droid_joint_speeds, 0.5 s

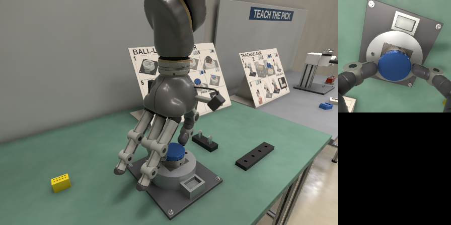R joints 8 28 6 126 -15 30 -108, 485 -20 79, 0 0 -100, -24 97 0, 54, tips 0 -40 163, 30 124 157, 0 38 165, -30 125 157. Torso joints 783. Base. Camera 213 205 337, 71 -56 -43, -62 -79 1

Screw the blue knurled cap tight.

[0.00, -0.01, 0.00, 0.00, 0.00, 0.01, -0.01, 0.64, 0.000, 0.000, 0.000, 0.000, 0.000, 0.000, 0.000, 0.000, 0.000, 0.000, 0.000, 0.000, 0.000, 0.000, 0.000, 0.000]
